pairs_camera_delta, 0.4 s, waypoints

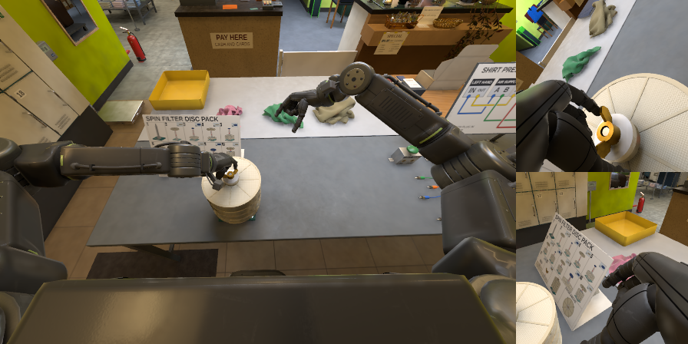R 85 -156 526, -48 72 50, -55 -69 47, 50, tips 12 -3 104, 13 82 106, 5 37 62, -8 34 55, -18 33 50. L -99 13 564, 1 56 83, -52 71 -48, 44, tips 13 -1 105, 14 -80 105, 5 -36 62, -8 -34 55, -18 -33 50. Base. Head -1 56. Camera 741, 0 -56 -83

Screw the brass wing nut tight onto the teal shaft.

R: position x=+0 y=+0 z=+0 grip=+1 thumb thumb_x=+0 thumb_y=+0 thumb_z=+0 index index_x=+0 index_y=-1 index_z=+0 middle middle_x=+0 middle_y=+0 middle_z=+0 ring ring_x=+0 ring_y=+0 ring_z=+0 little little_x=+1 little_y=+0 little_z=+0 | L: position x=-2 y=-2 z=+1 rotation rx=+0.0 ry=+0.1 rz=+0.1 grip=-5 thumb thumb_x=-1 thumb_y=-3 thumb_z=+0 index index_x=-1 index_y=+8 index_z=+1 middle middle_x=+0 middle_y=-1 middle_z=-1 ring ring_x=+0 ring_y=+0 ring_z=-1 little little_x=+1 little_y=+0 little_z=-1 | base forward=+0 left=+1 turn_left=+0.0 | head pan=-0.1 tilt=+0.0
